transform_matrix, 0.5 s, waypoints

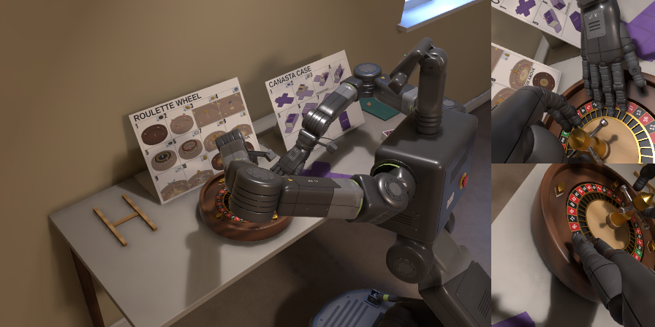R 387 28 818, -6 -16 -99, 38 91 -17, 30, tips 56 104 75, 27 143 97, 4 153 102, -18 145 97, -40 123 85. L 465 184 903, 0 0 -100, -34 94 0, 36, tips 15 -21 125, 24 -72 126, 6 -72 125, -10 -40 66, -21 -39 60. Base. Camera -211 1104 1824, 48 -64 -60, -80 -60 1
right matrix: -0.923 0.380 -0.065 0.387 0.386 0.909 -0.156 0.028 -0.001 -0.169 -0.986 0.818; gripper: 0.030; thumb: 0.056 0.104 0.075; index: 0.027 0.143 0.097; middle: 0.004 0.153 0.102; ring: -0.018 0.145 0.097; little: -0.040 0.123 0.085
left matrix: -0.939 -0.343 0.000 0.465 -0.343 0.939 -0.002 0.184 0.001 -0.002 -1.000 0.903; gripper: 0.036; thumb: 0.015 -0.021 0.125; index: 0.024 -0.072 0.126; middle: 0.006 -0.072 0.125; ring: -0.010 -0.040 0.066; little: -0.021 -0.039 0.060
base: 0.000 0.000 0.000

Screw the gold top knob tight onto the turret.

right matrix: -0.923 0.380 -0.067 0.387 0.386 0.909 -0.160 0.028 0.000 -0.173 -0.985 0.818; gripper: 0.032; index: 0.027 0.144 0.097; middle: 0.004 0.157 0.095; ring: -0.018 0.145 0.098; little: -0.040 0.122 0.085
left matrix: -0.942 -0.335 -0.001 0.464 -0.335 0.942 -0.003 0.181 0.002 -0.002 -1.000 0.903; gripper: 0.021; thumb: 0.015 -0.026 0.124; index: 0.024 -0.061 0.126; middle: 0.006 -0.063 0.125; little: -0.022 -0.039 0.059
